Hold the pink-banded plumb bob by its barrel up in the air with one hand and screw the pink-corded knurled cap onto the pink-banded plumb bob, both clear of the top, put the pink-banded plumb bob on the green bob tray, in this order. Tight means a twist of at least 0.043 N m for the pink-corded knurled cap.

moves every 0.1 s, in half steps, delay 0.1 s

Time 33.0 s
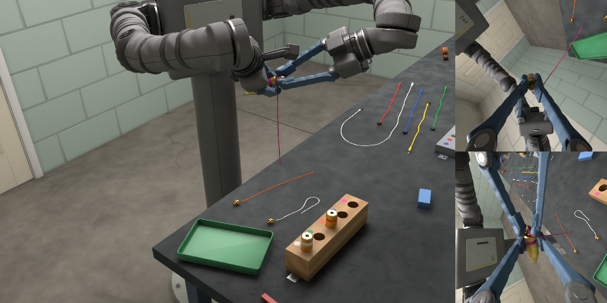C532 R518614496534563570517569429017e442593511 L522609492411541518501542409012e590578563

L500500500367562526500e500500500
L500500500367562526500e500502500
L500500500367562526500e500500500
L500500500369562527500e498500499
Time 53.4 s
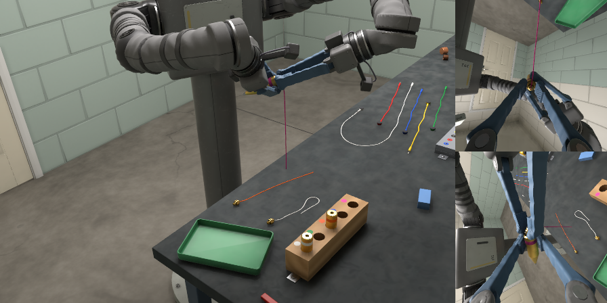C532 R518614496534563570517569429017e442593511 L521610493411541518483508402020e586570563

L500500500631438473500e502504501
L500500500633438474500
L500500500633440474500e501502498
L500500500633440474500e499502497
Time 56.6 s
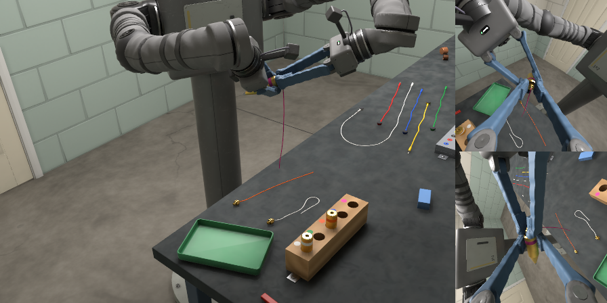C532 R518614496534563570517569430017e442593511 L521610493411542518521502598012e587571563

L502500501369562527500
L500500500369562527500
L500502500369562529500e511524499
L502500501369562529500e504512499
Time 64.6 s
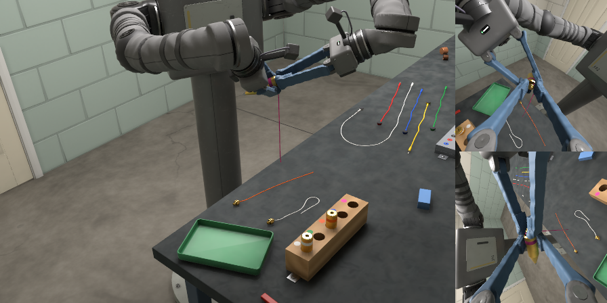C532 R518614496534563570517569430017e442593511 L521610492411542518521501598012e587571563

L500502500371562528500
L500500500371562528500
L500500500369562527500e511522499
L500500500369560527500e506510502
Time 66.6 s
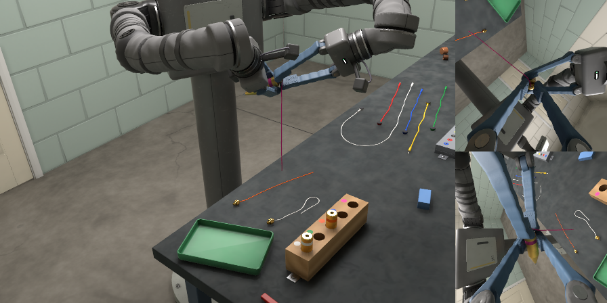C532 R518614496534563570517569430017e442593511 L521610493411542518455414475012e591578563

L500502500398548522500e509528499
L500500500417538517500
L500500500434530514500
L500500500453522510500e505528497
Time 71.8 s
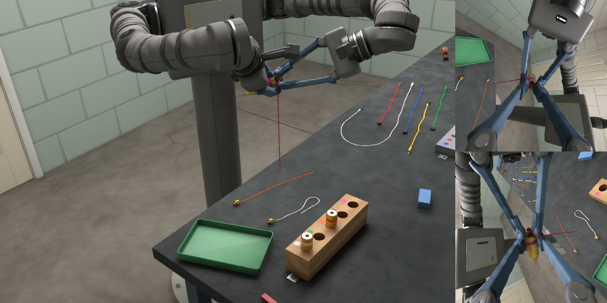C532 R518614496534563570517569429017e442593511 L521610493411542518475421556012e593588563

hold
hold
hold
hold
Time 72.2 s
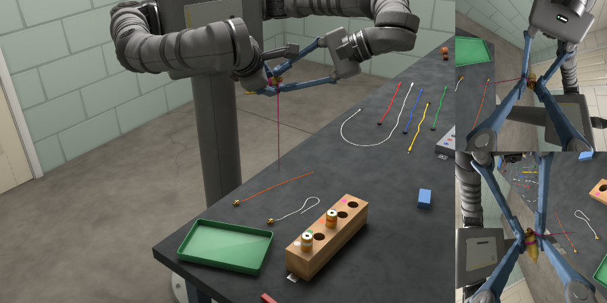C532 R518614496534563570517569430017e442593511 L521610493411542518475421556022e593588563

L504498499
L514492496
R497500497499500502500 L532486493500500500504
R489502488497504503500 L551476491
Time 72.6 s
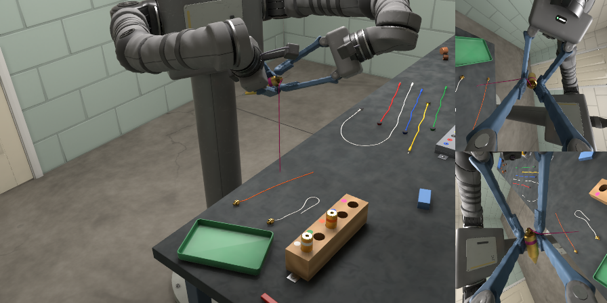C532 R518614496534563570517569430017e442593511 L523609492411542518475421556022e593588563

R471508465491510510500 L574472492500500500510
R443518429476520522500 L594472497
R422530397464530533500 L606476505500500500506
R413544379455534542500 L610478511
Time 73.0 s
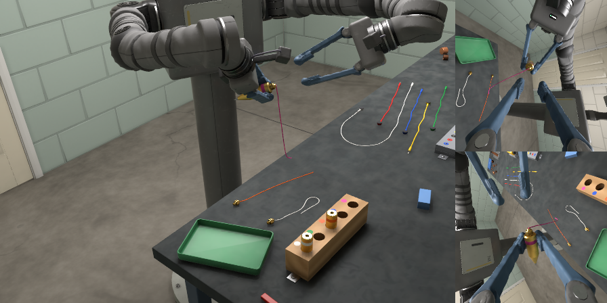C532 R512616489534571562506564423017e439591511 L536605491411541518475421556037e592587562

R414560377451530547500 L597484513500502500507
R421580382447524552500 L562492510
R431600396447514552500 L528498505500502500505
R444620414448506550500e497536495
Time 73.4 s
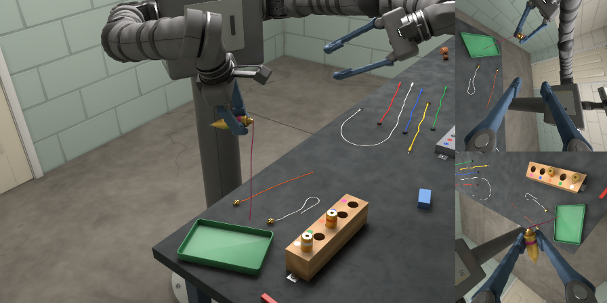C532 R498628468520592534478538410017e435586511 L551602493411541518475421557049e592586562

R458636436454496544500
R471648455462492534500
R482652471471490524500
R488656484481492515500
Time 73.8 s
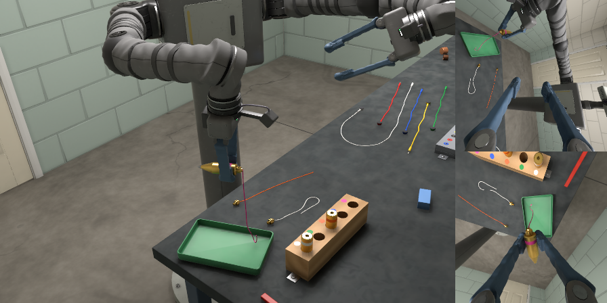C532 R490651457495600508473507404017e434593510 L551602493411541518475421557050e591586562

R494652492
R497640497
R499622497
R500598500e508564509
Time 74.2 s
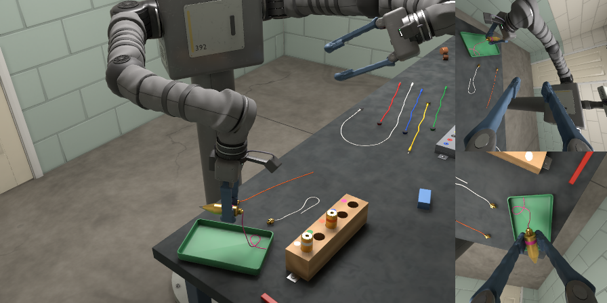C532 R489677456491600503476500403017e433608510 L551602493411541518475421557050e591586562

R500576500
R500552500
R500532500
hold
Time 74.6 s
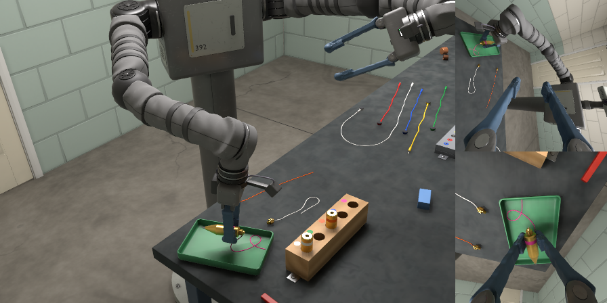C532 R489690455491600502476500403017e435617511 L551602493411541518475421557050e591586562

hold
hold
hold
hold
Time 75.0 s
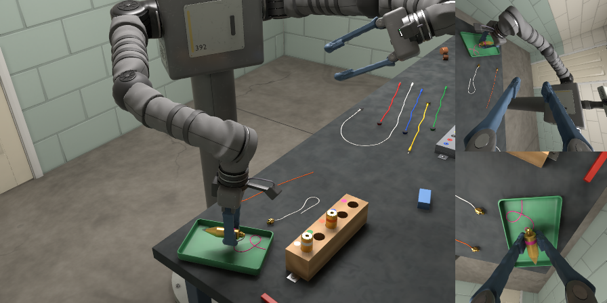C532 R489691456491600502476500403017e435618512 L551602493411541518475421557050e591586562

hold
hold
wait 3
R500502500
R500508500
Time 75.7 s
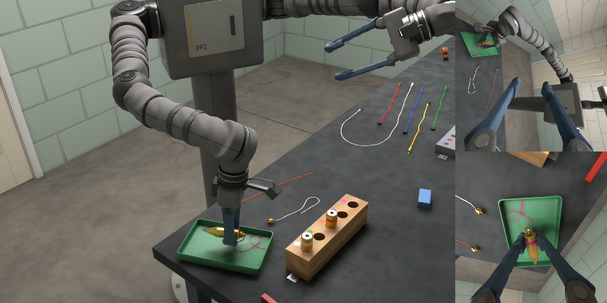C532 R489691456491600502476500403017e435618512 L551602493411541518475421557050e591586562

R500512500
R500512500
R500512500
R500512500
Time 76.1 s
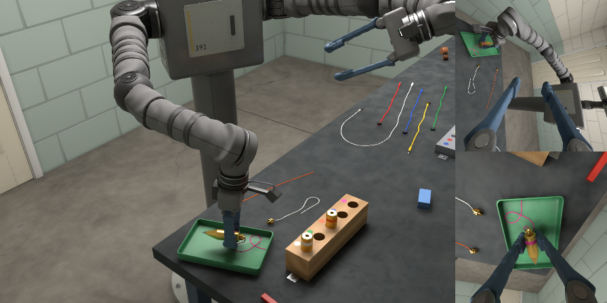C532 R489693456491600502476500403017e435619512 L551602493411541518475421557050e591586562

R500512500
R500510500
R500508500
R500508500
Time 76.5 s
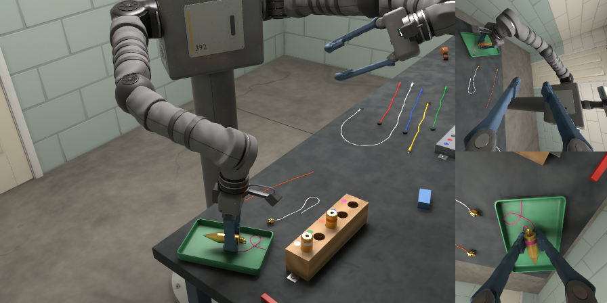C532 R489695456491600502476500403017e436621512 L551602493411541518475421557050e591586562

R500506500
R500506500
R500506500
R500506500
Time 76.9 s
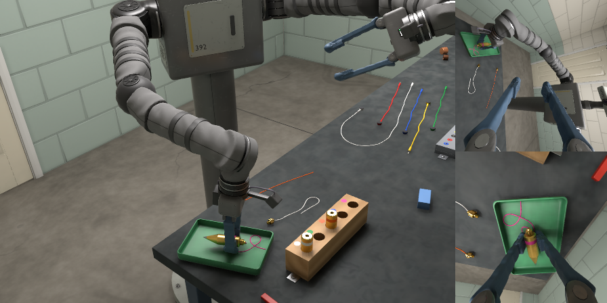C532 R489697455491600502476500403017e436621513 L551602493411541518475421557050e591586562

R500506500
R500508500
R500498500
hold
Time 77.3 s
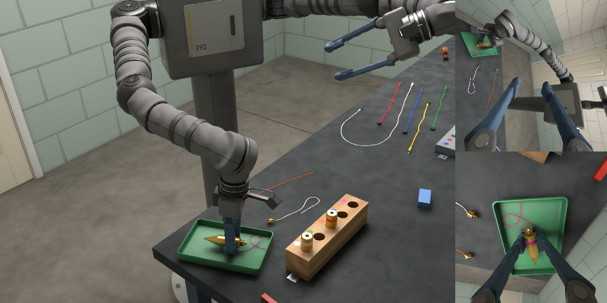C532 R489697455491600502476500403017e436622513 L551602493411541518475421557050e591586562

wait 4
R500500500500500500510
R500502500500500500505
hold
hold
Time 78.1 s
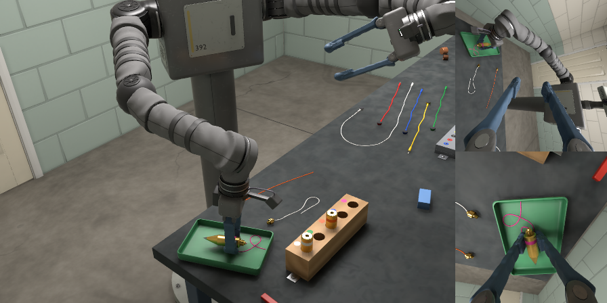C532 R489697455491600502476500403017e436621513 L551602493411541518475421557050e591586562

hold
hold
R499502502500500500512
hold
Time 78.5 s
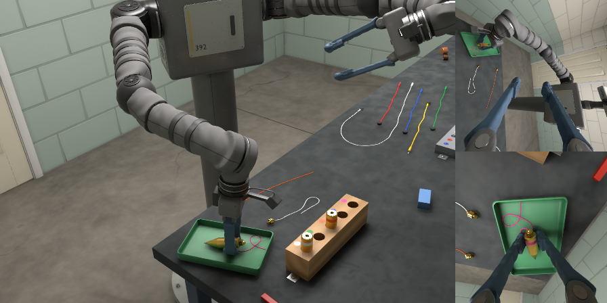C532 R489697455491600502476500403022e436621513 L551602493411541518475421557050e591586562

hold
hold
hold
hold
